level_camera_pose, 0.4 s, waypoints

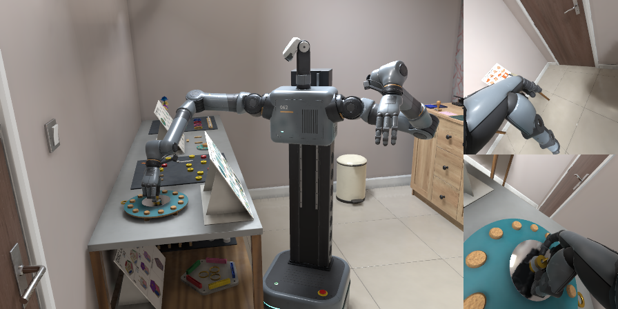R -362 699 1630, -2 100 1, -15 0 -99, 18, tips 17 22 107, 26 70 109, 6 43 74, -13 41 65. L 482 386 1338, 0 100 0, 39 0 92, 96, tips 17 13 122, 29 -106 123, 6 -107 125, -18 -107 121. Base. Camera 736, -2 30 95, 100 5 0
R410675658498600501485500401018t500500500i500500500m500500500r500500500 L621597585500600500539500592096t500500500i500500500m500500500r500500500 B500500500

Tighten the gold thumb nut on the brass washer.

R410675657499600500547501412018i500499500r500500501 L620597584
